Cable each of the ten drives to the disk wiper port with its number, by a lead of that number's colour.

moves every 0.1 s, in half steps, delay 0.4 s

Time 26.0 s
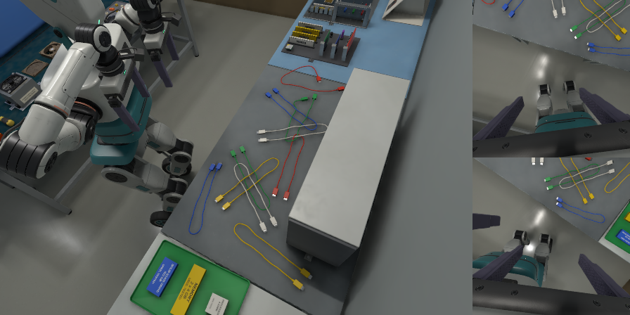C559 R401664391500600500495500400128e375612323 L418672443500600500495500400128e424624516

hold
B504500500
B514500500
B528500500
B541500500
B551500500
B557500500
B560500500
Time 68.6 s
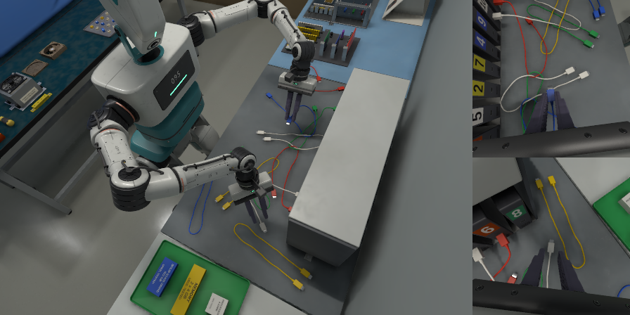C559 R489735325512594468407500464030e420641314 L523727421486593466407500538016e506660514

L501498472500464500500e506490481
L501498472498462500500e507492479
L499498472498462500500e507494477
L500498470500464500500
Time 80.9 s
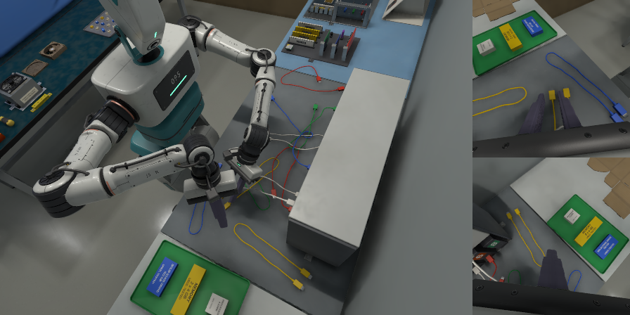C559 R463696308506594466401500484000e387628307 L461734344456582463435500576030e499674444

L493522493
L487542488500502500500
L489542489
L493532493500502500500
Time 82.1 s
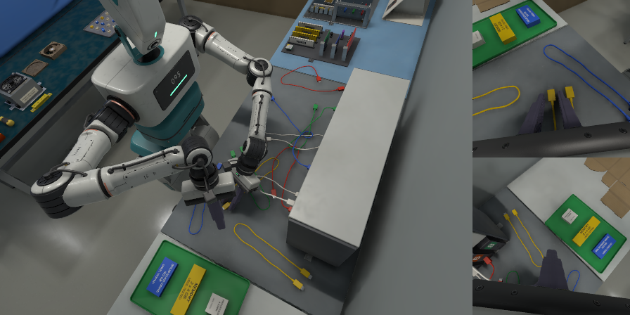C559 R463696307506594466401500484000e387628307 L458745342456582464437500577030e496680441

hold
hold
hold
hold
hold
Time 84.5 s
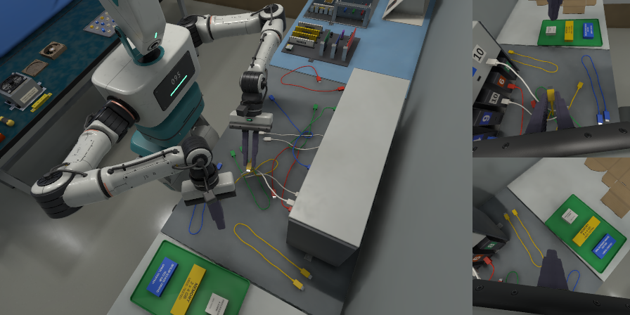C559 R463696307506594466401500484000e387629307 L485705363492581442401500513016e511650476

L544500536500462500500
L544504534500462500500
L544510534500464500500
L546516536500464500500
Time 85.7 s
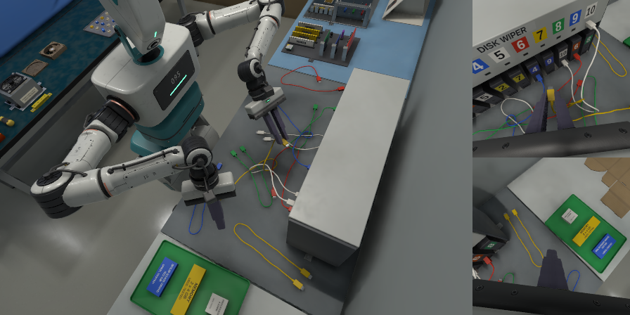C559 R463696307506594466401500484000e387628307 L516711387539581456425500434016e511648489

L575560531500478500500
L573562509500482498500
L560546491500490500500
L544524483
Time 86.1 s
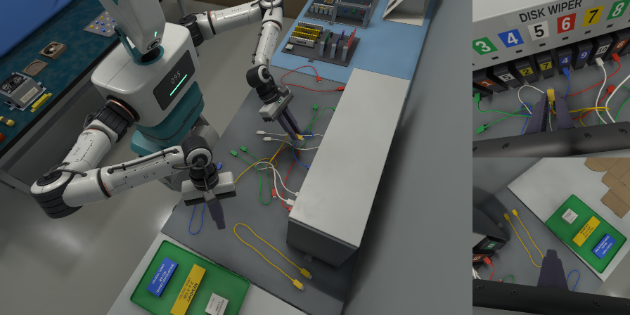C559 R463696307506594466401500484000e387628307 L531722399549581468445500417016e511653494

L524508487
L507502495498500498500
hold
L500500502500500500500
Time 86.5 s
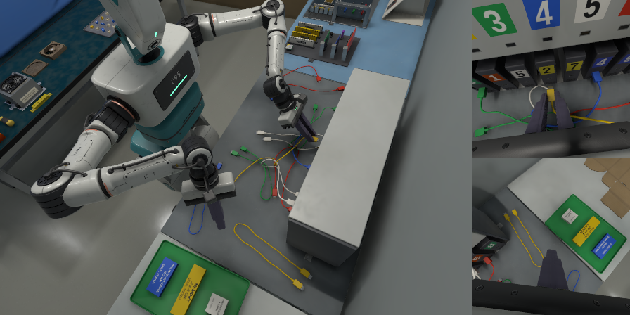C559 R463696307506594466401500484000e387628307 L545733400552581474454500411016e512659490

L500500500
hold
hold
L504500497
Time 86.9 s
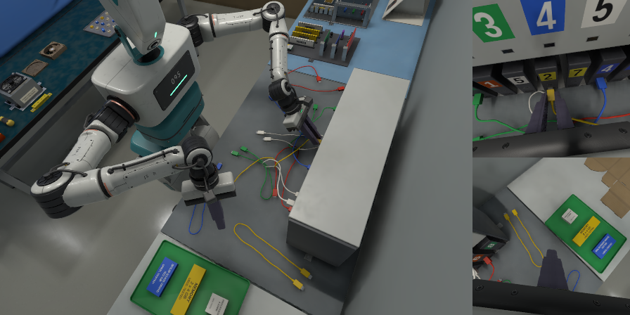C559 R463696307506594466401500484000e387628307 L547734399553581473454500411016e512660490

L509500493500502500500
L509500493
L509500495
L513500492e501496492
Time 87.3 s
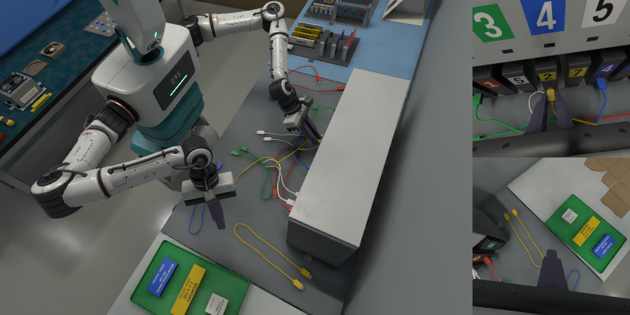C559 R463696307506594466401500484000e387628307 L548734399552581473454500411016e512660489

L520500488e501496492
L526500485499500496500e499500488
L530500484495502491500e501506494
L534500482493502491500e500508496
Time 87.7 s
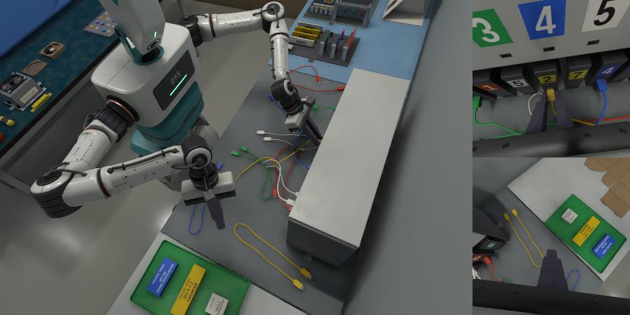C559 R462696308506594466401500484000e387628307 L549734398551582473454500411016e512659489

L539500479493500491500e501508492
Le501508492
hold
L524500487495500493500
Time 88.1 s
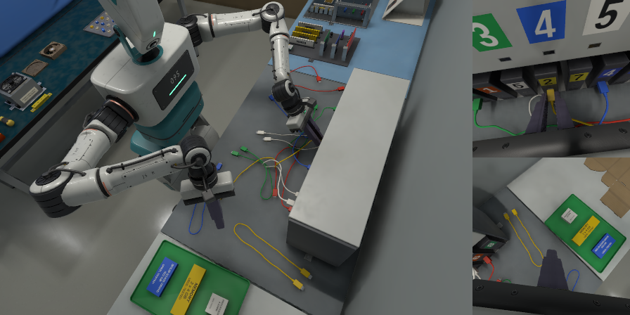C559 R462696308506594466401501484000e387628307 L550734397552581473454500411016e512659487

L515500492497500496500
L507500495498500498500
L502500496498500500500
L500500496
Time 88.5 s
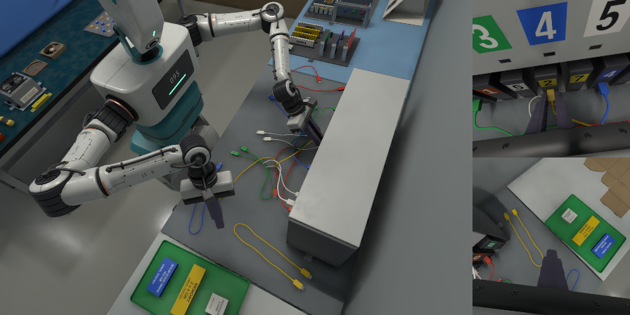C559 R462696308506594466401501484000e387628307 L550734397552581473454501411016e512660487

hold
R502500500 L502500498
hold
R502500502 L500500496500500500514
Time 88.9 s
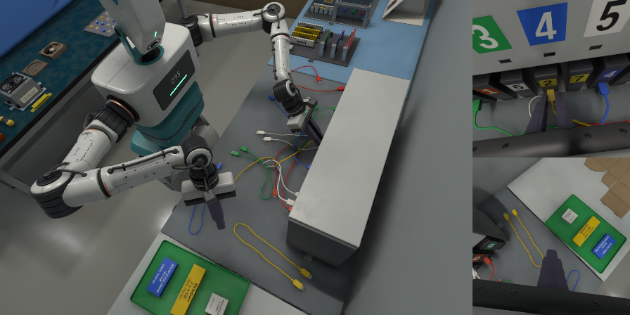C559 R463696307506594466401500484000e387628307 L550734397552581473454500411016e512660488

R511500522500502500500
R527500544
R542498568500504500500 L500500498
R550496583500508500500
R554496589500512500500e587472547
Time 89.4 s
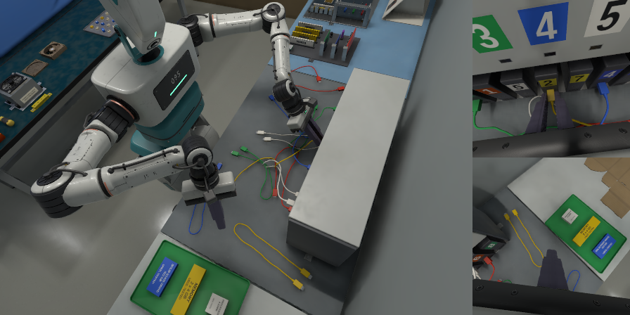C559 R463696308506594466401500484000e389627308 L550734397552581473454500411016e512660488

R556496589500514500500e586474555 L498498502
R556498589502516500500e585482561 L485484508500502500500
R554498589502518500500 L468468518500504500500
R554496589500520498500 L446466532501512504500e494472548
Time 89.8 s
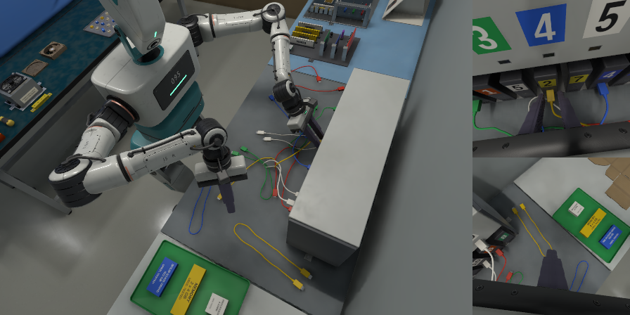C559 R473695324504594466401500489000e406622315 L550734397552581473454500411030e512660488

R554496587500518498500 L433470540505524509500
R556496589500516498500 L438480543507530509500
R554498587500514500500e564508582 L451488538507532509500
R554506585500510500500e558514584 L460492533507534511500
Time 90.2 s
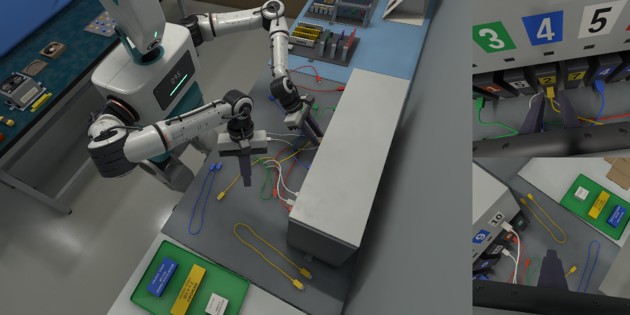C559 R485695344499594466400499503000e425620330 L545729400551581472451500413030e511656494

R551522575500508498500e551526575 L464494532509534511500
R532556536e534534536 L468496530509534509500
R511586493500502498500 L468496530509534507500
R498598469 L466494532511534505500
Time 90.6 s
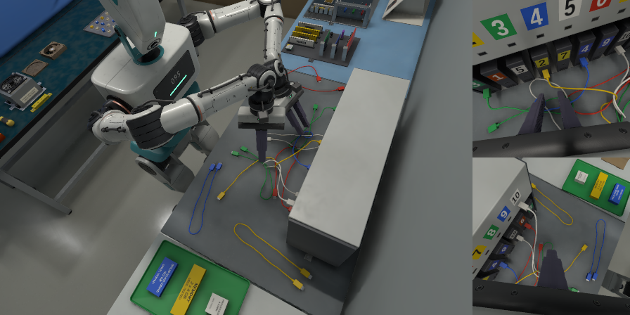C559 R497694364494594466401499515000e440622349 L533725409538586465433500426030e508653507

R494598463 L463494536511532505500
R494598465 L456494545511532505500
R494594467e505540478 L450494548509532505500
R493576471e504530486 L455502541507522505500e482496530
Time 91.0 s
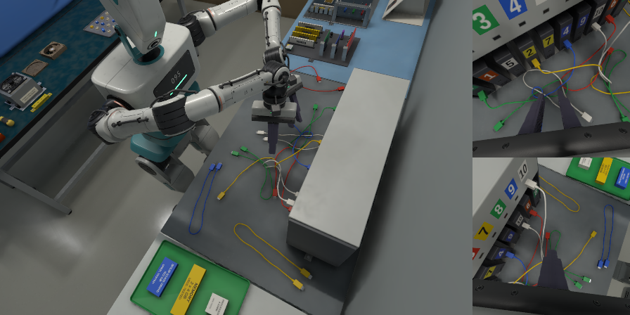C559 R503708369493594466402500518000e445631351 L525724416524590463416500446030e505652516

R494554481 L466510528506514503500
R497528490 L482508514
hold
hold
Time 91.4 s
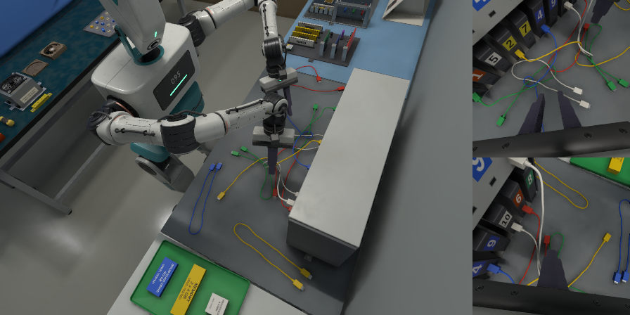C559 R501730361493594466402500518000e447640346 L515722425512593466406500467030e500652524

hold
hold
hold
R502500500
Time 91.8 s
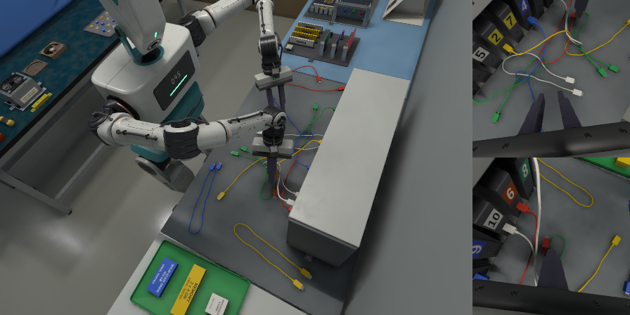C559 R501735360494594466402500518000e447642345 L512724428510594467404500471030e500652525

hold
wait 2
R499518494500498500500
R498534486500496500500
R499530474500496500500
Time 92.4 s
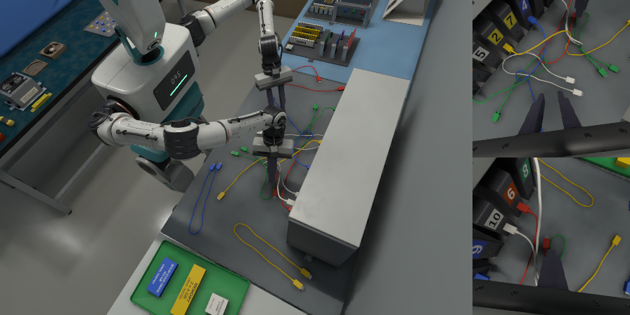C559 R501735360494594466402500518000e447642345 L512724428510594467404500471030e500652525

R500518466
R502508464
R505502462
R503500462
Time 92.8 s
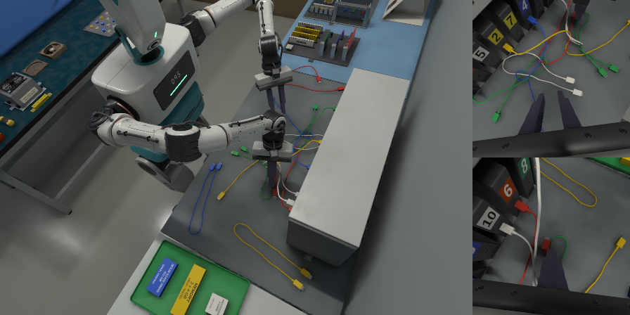C559 R501740356494594466401500516000e447644343 L512724428510594467404500471030e500652525

R501500462
R502500464e493496489
R502500470500500500531
R502498482
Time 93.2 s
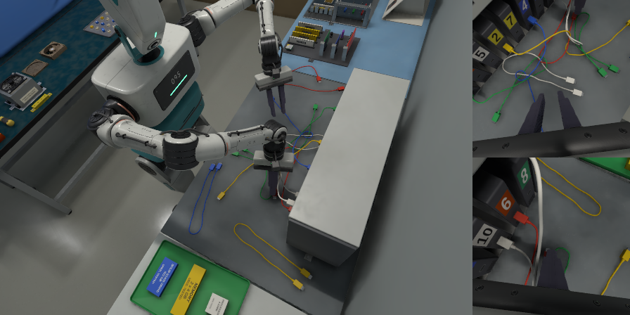C559 R501741349495594466401500516000e445645340 L512724428510594467404500471030e500652525

hold
hold
hold
hold
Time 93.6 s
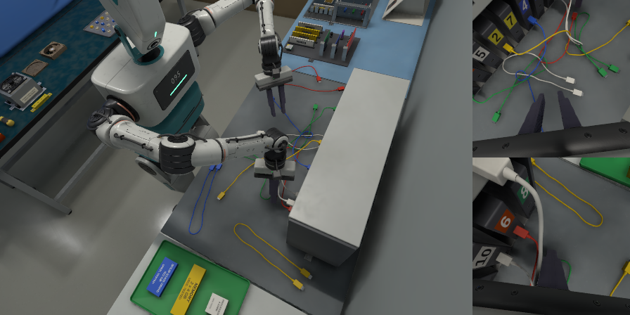C559 R501741342495594466401500516000e443645337 L512724428510594467404500471030e500652525

R500502500
R500516500
R500530502
R501522510e508528501
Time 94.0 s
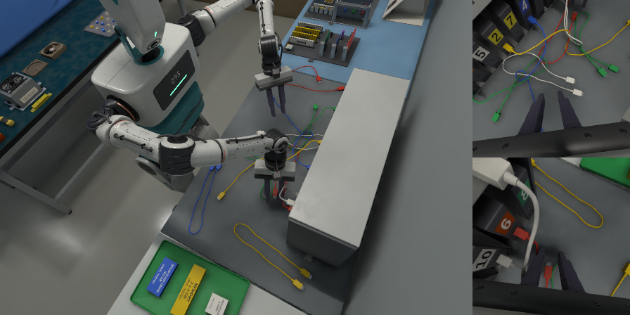C559 R502741342495594466401500516031e443645337 L512724428510594467404500471030e500652525

R504508519e504522500
R503500525
R503500527
R505500525
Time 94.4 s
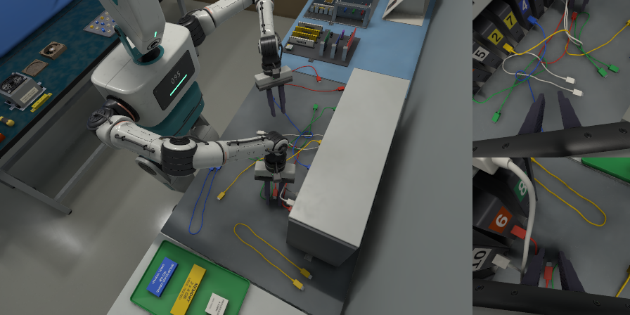C559 R502745343494594466401500516031e444649337 L512724428510594467404500471030e500652525

R505500523
R503500525
R503500523
R503502512
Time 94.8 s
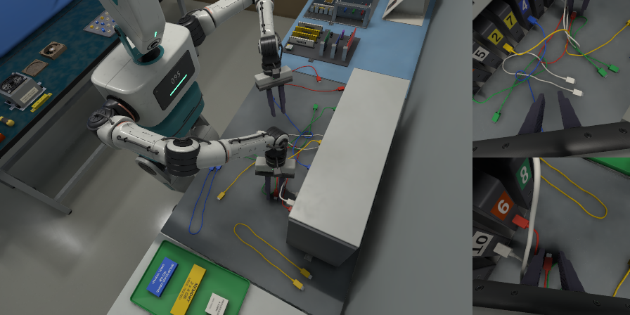C559 R503745348495594466401500516031e445650339 L512724428510594467404500471030e500652525

hold
R500502500
hold
hold
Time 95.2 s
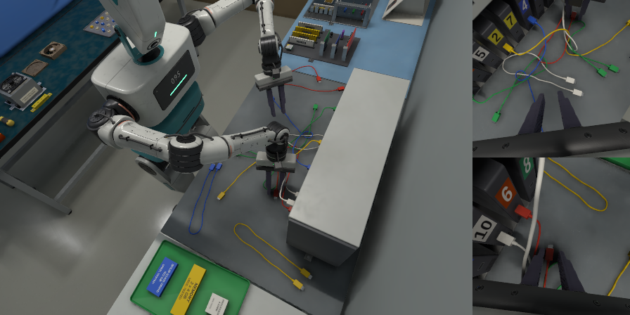C559 R503745352495594466401500516031e447651342 L512724428510594467404500471030e500652525

R500500500500500500469
hold
hold
hold
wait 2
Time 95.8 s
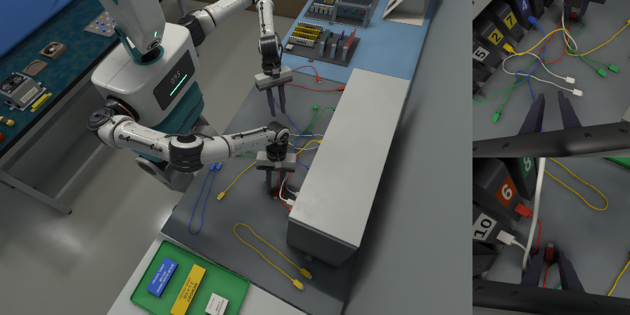C559 R503745352495594466401500516031e447651342 L512724428510594467404500471030e500652525

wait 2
R500474504500496500500 L502498500500508500500
R501444508500490500500 L502498500500518500500
R503418512498482500500e488446499 L500498502500526500500
R502406514498474502500e482438498 L500498502500532500500
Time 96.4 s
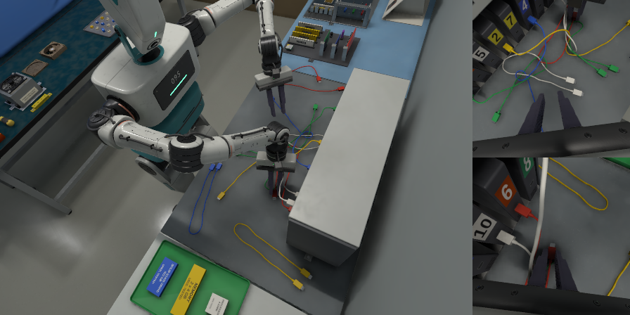C559 R503745352495594466401500516016e447651342 L512724428510594467404500471030e500652525

R503408512498468502500e479444493 L502496500500534500500
R501422510498464502500e477452491 L502496500500534500500
R501434510498464500500e477460489 L502498500500534500500
R503442508498464500500e477466487 L502498500500534500500
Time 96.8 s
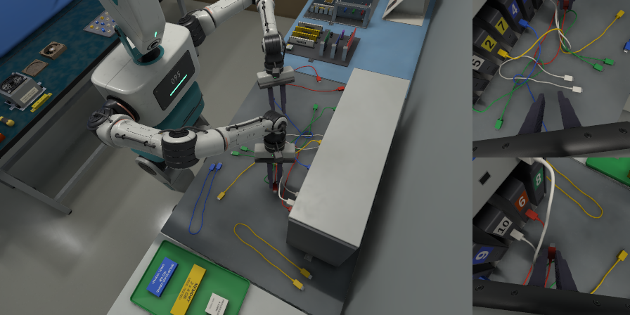C559 R504729355500594465400500502016e444640341 L512723428503594466401500490030e499652526

R501448508498464500500e477470487 L500498500500534498500
R501450508498464500500e475472487 L500500500500534498500
R503450508498464500500 L500500500500534500500
R507452511498464500500 L502500500500534500500
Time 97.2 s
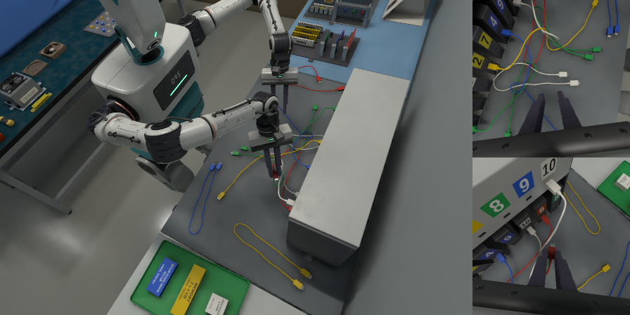C559 R504715357509593465402501478016e440633339 L513723428495594466401500513030e500653525

R514458518498464500500 L500500500500534500500
R523462525498464500500 L498502500500534500500
R532476534498464498500 L500502500500534500500
R541488543500464498500 L500502500500534500500
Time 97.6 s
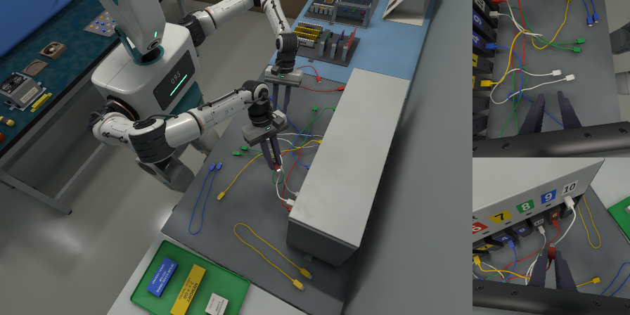C559 R505702359520592468414500448016e434626335 L513723428486594469409500541030e502653522

R552500553500464498500e525508527 L498502498500534500500
R564506556498464498500e534516536 L500502498500534498500
R575522543498468498500e540532537 L500502500500534498500
R580534524500476498500e538540535 L498504500500532500500
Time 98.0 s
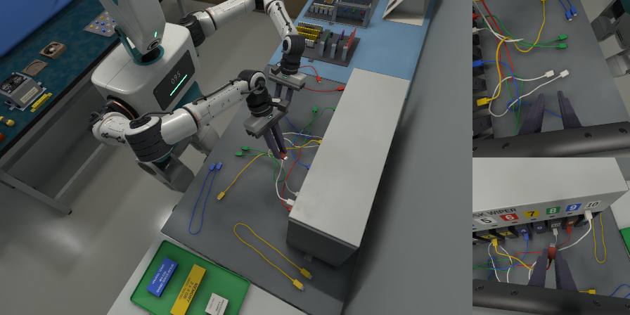C559 R512697367529592473432500427016e435625337 L513723428478594473423500564030e504654518

R566530500500486498500e529534526 L498504498500524500500
R548518486 L498502500500516500500
R526508487 L498500500500510500500
hold
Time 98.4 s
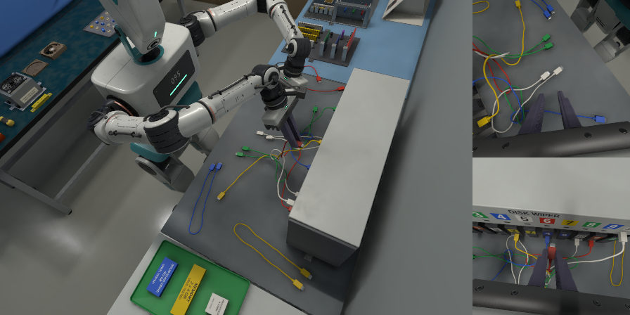C559 R527701376535592480451500413016e443632345 L512724428472594480442500582030e506655512

R500500498
hold
R500500500
hold
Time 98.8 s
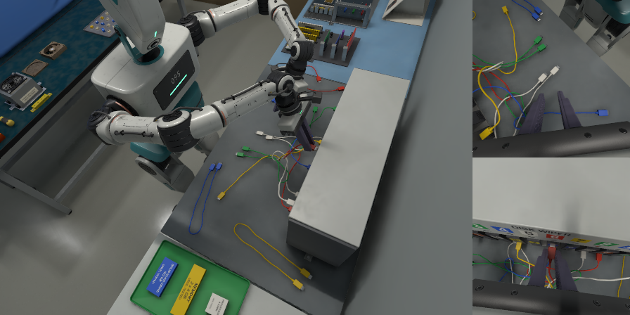C559 R534703374536591481453500412016e446635348 L512724428471594483449500586030e507655511

R502500498
R507500495500500498500
R511502495498498498500
R511500495
R511500495
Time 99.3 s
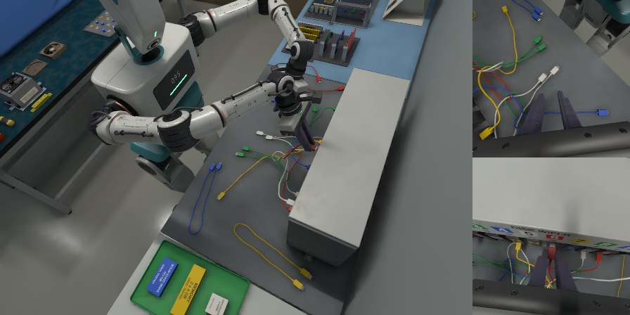C559 R534703374536591481453500412016e446635348 L512724428471594482449500586030e507655511

R515500492
R520500488499500496500
R526500487
R532500484497500492500
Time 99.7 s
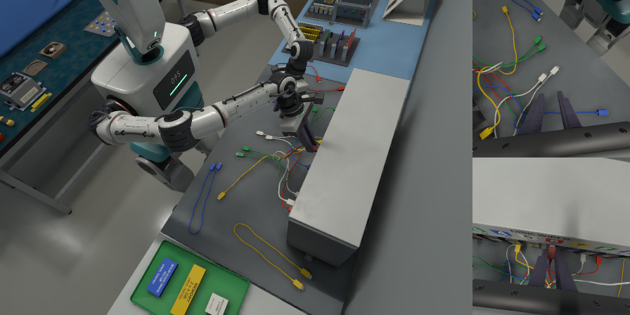C559 R536704373537591481454500411016e446636348 L512724428471594482449500586030e507655511

R537500480497500490500
R539500479496500487500
R537500480
R528500485497500492500
